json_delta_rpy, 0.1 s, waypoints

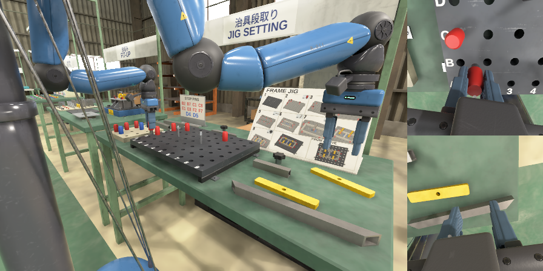R 397 -500 162, 0 0 -100, 0 -100 0, 42. L 341 204 102, 0 1 -100, -21 -98 -1, 23. Base. Camera -103 -557 306, 69 66 -29, 69 -72 0

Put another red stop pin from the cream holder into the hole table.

{"right": {"position": {"x": 0.2, "y": -0.3, "z": -0.2}, "rotation": {"roll": 0.0, "pitch": -0.1, "yaw": 0.0}}, "left": {"position": {"x": -0.4, "y": -19.8, "z": -8.0}, "rotation": {"roll": -0.6, "pitch": -0.2, "yaw": -0.1}, "grip": 0.00}, "base": {"forward": 0.2, "left": -0.1, "turn_left": -0.1}}
